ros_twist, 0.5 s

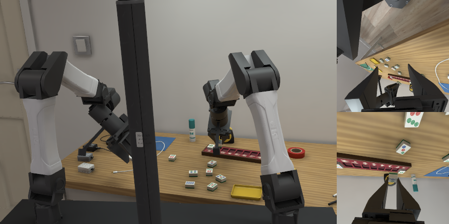R 542 -131 82, 70 -1 -72, 9 99 8, 21. L 329 142 113, 5 -66 -75, 68 57 -46, 75. Camera -769 -184 634, 94 16 -31, 15 -99 -6

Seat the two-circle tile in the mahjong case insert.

right_twist: {linear: {x: 0.159, y: 0.021, z: -0.054}, angular: {x: 0.10, y: -0.14, z: -0.39}}
right_gripper: {position: 0.011}
left_twist: {linear: {x: 0.000, y: 0.000, z: 0.000}, angular: {x: 0.00, y: 0.00, z: 0.00}}
left_gripper: {position: 0.075}
